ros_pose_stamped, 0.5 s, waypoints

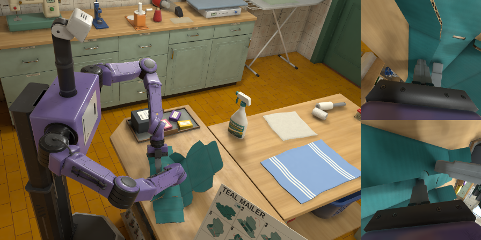R 479 37 868, -12 63 -77, -48 64 60, 0. L 419 49 891, 13 -39 -91, 98 21 5, 0. Base. Camera 495 -1104 2111, 0 79 -62, 99 7 9
right_pose: {position: {x: 0.4786, y: 0.0365, z: 0.8678}, orientation: {x: -0.257, y: 0.905, z: 0.337, w: 0.028}}
right_gripper: {position: 0.0000}
left_pose: {position: {x: 0.4194, y: 0.0495, z: 0.8909}, orientation: {x: 0.617, y: 0.758, z: -0.114, w: 0.179}}
left_gripper: {position: 0.0000}
base: {forward: 0.0000, left: 0.0000, turn_left: 0.000}

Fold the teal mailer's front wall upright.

right_pose: {position: {x: 0.4770, y: 0.0366, z: 0.8606}, orientation: {x: -0.259, y: 0.906, z: 0.334, w: 0.022}}
left_pose: {position: {x: 0.4241, y: 0.0510, z: 0.8849}, orientation: {x: 0.617, y: 0.759, z: -0.111, w: 0.179}}
